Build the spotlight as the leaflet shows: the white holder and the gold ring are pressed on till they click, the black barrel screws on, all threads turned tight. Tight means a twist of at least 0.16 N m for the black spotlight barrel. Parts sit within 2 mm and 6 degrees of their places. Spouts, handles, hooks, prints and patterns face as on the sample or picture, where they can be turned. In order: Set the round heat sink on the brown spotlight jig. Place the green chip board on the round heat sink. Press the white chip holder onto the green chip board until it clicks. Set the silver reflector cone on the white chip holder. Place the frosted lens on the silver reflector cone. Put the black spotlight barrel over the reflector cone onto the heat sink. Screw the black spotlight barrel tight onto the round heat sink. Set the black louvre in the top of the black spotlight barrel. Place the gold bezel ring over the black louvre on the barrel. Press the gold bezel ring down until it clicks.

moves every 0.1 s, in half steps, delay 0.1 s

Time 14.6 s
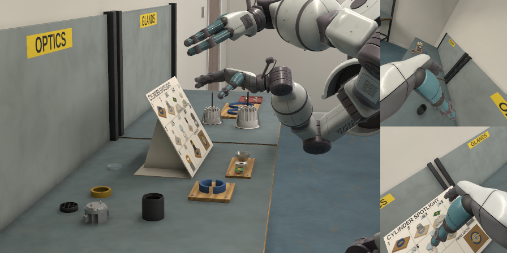C513 R517590790417531453446480582119t521486652i530630654m506630655e628652867 L502536652410544505506500600119t521513652i530370654m506370654e610535583

hold
B498502503
B491508512
B482517524
B475524534
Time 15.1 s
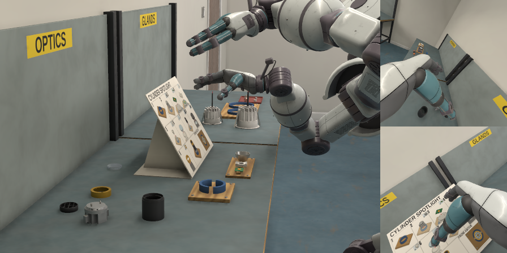C513 R516590785419531451444480580119t521486652i530630654m506630655e627652864 L505536647410544503503500600119t521514652i530370654m506370654e612535580

B470528540
B468529543
B469528541
B473524536
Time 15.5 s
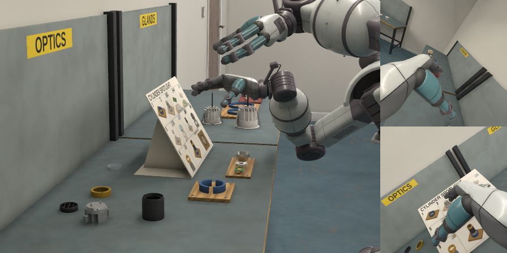C513 R516590746425531441434480573119t521486652i530630654m506630655e617652842 L522536607411544492491499600119t521514652i530370654m506370654e635535558

B480519528
B488511517
hold
hold
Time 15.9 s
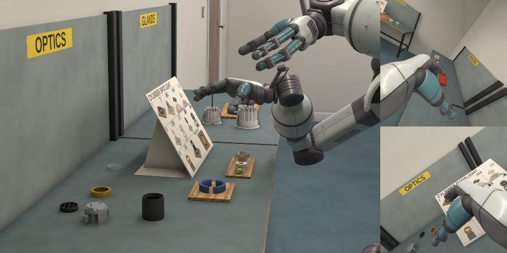C513 R519589724429531436430479568119t521486652i530630654m506630655e611652824 L535536586411544486484499599119t521514652i530370654m506370654e654535543

hold
hold
hold
hold
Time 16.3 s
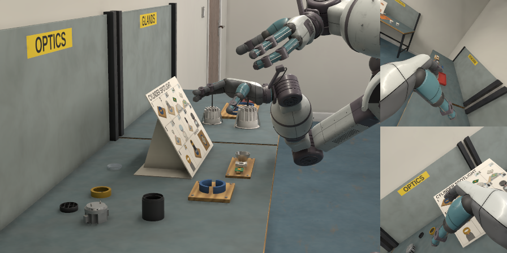C513 R518590726429531436430480568119t521486652i530630654m506630655e611652825 L534536589411544486484500599119t521514652i530370654m506370654e654535544

hold
hold
hold
Li498500500m500512500
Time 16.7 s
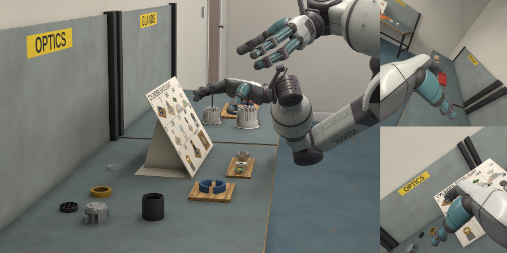C513 R518590726429531436430480568119t521486652i530630654m506630655e611652824 L534536588411544486484500599119t521514652i530370654m506370654e654535544

Li495500500m500542491
Li493500499m501567464
Li494500499m502561445
Lm501534453
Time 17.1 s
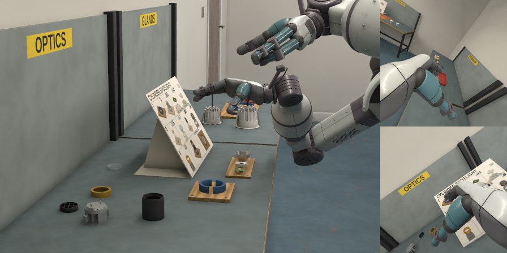C513 R519590726429531436430480568119t521486652i530630654m506630655e611652824 L534536588411544486484500599095t521514652i525371653m508426634e654535544

Lm500510474
Lm501503491
Lm501500494
Lm501500496
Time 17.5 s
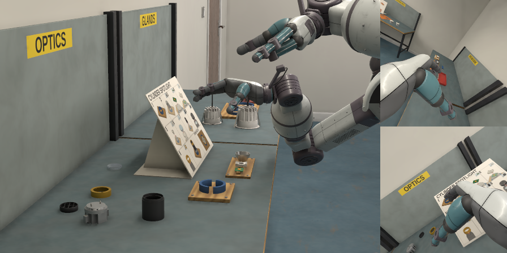C513 R519590726429531436430480568119t521486652i530630654m506630655e611652824 L534536588411544486484500599085t521514652i522371653m508446596e654535544

hold
L498504502502502498500
L494512502506502496500
L490518503510504497500e496506498
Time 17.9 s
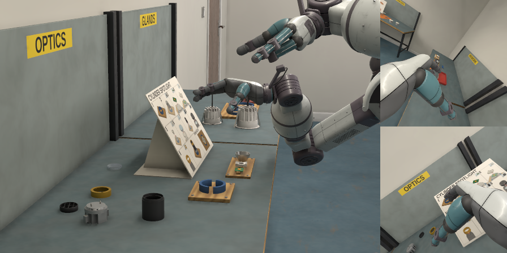C513 R519590726429531436430480568119t521486652i530630654m506630655e611652824 L534537588412545487485499599085t521514652i522371653m509446593e654535544

L488522505512504495500e496506498
L488528507514506493500e494512496
L483532511518508493500e492514496
L481536515523508491500e492514494
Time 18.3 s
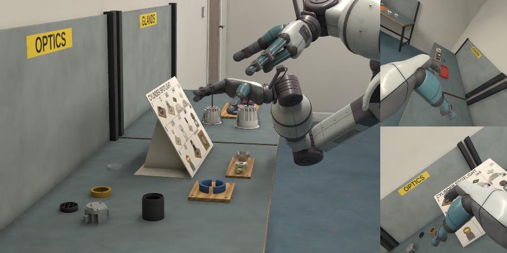C513 R519590726430531436430480568119t521486652i530630654m506630655e611652824 L531542590413549495488489599085t521514652i522371653m509446593e653537543

L481542519527508490500e490514493
L481544523529510490500e488520493
L478546527533512488500e487524491
L478548533537512488500e485526491
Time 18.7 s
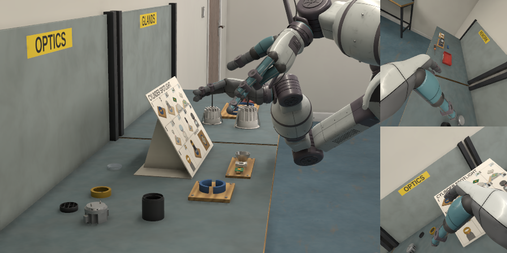C513 R519590726430531436430480568119t521486652i530630654m506630655e611652824 L527552595417555512493469595085t521514652i522371653m509446593e650541541

L480546539541510489500e484522493
L479544547545510487500e482522493
L481540551547512487500e480528493
L481534555551512487500e480530493
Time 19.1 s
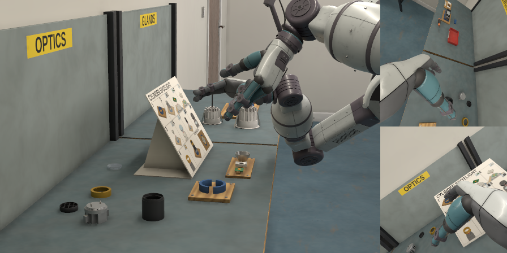C513 R519590726429531436430480568119t521486652i530630654m506630655e611652824 L522562605424554536496441581085t521514652i522371653m509446593e646546540

L480528561555510485500e476530493
L480522565557508486500e474530492
L480512567559508486500e472532494
L480500567563506484500
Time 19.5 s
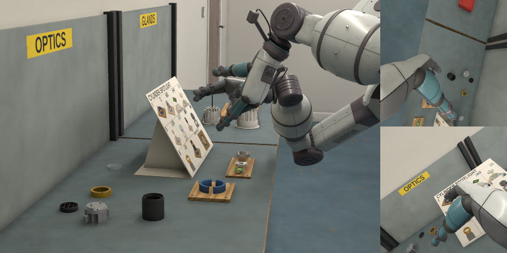C513 R519590726429531436430480568119t521486652i530630654m506630655e611652824 L518567620431541560493414550085t521514652i522371653m509446593e641553538

L476490563565504484500
L472480560567500482500
L468470556569498480500
L463460548571496480500
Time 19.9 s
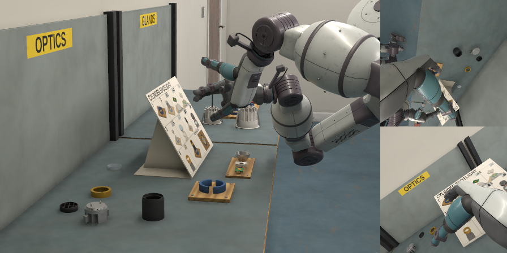C513 R519590726429531436430480568119t521486652i530630654m506630655e611652824 L512563635435514575482402503085t521514652i522371653m509446593e634560537

L458454537571494478500
L450450529572492476500
L441448518572488474500
L432450506572486472500e458530505
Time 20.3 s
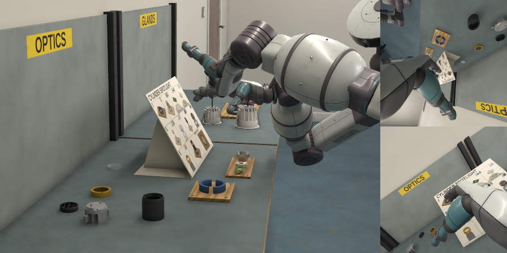C513 R519590726429531436430480568119t521486652i530630654m506630655e611652824 L502552642430486570468419451085t521514652i522371653m509446593e626566537

L424454493570484470500e460530505
L417460485568482466500e457526507
L411470476566482464500e457522509
L406480468565480462500e457522509
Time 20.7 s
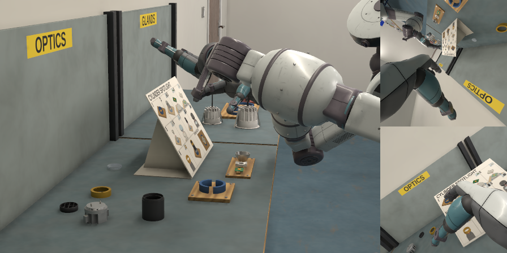C513 R519590726429531436430480568119t521486652i530630654m506630655e611652824 L484542639417473549462464415085t521514652i522371653m509446593e616572539

L402494462563478460500
L400506458561478458500
L400522458557478453500
L402536460555478453500
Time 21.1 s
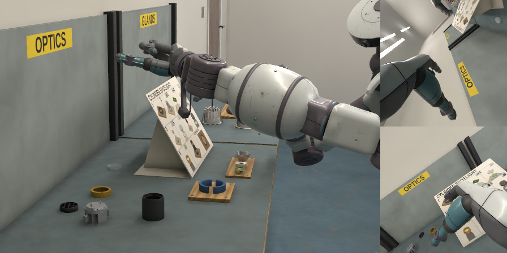C513 R519590726429531436430480568119t521486652i530630654m506630655e611652824 L462542629404485524473517405085t521514652i522371653m509446593e606576542

L406548462551478453500
L410558464547478451500
Re500498500 L418566469545478449500e459504517
L426574473543480449500e461498518
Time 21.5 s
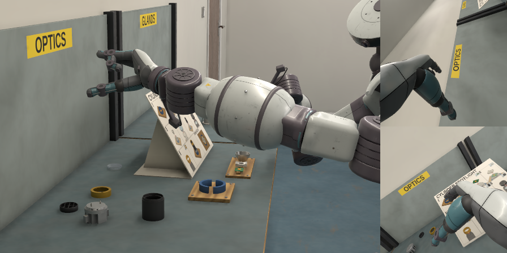C513 R518590726429531436430480568119t521486652i530630654m506630655e611652824 L442555621401514508501556417085t521514652i522371653m509446593e597579545

L427582475544480445500e459498521
L439588486539482448500e457500521
L448594493538482444500e461502522
L460584497533484450500e461500522
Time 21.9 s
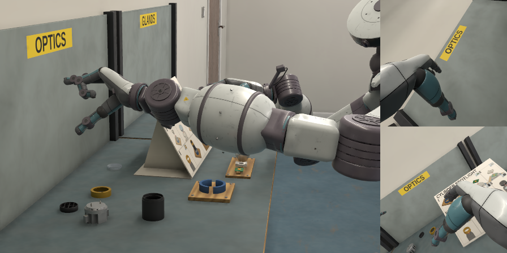C513 R519590726429531436430480568119t521486652i530630654m506630655e611652825 L429575617413549505536572440085t521514652i522371653m509446593e589579549

L472582502529488452500e465496520
L480576507527488456500e471496518
L487572511525490457500e471496518
L493566516523490459500e471492518
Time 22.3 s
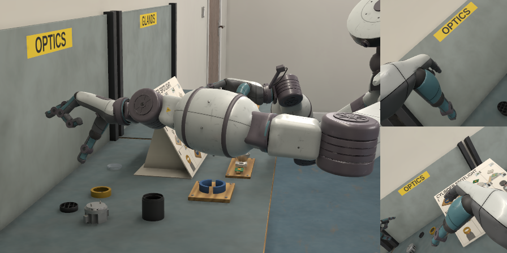C513 R519590726429531436430480568119t521486652i530630654m506630655e611652825 L425594618434574512565565461085t521514652i522371652m509446593e581578554

L497558518520492461500
L501552518518494463500
L505548518516494465500e477494517
L507542518516494469500e481492515
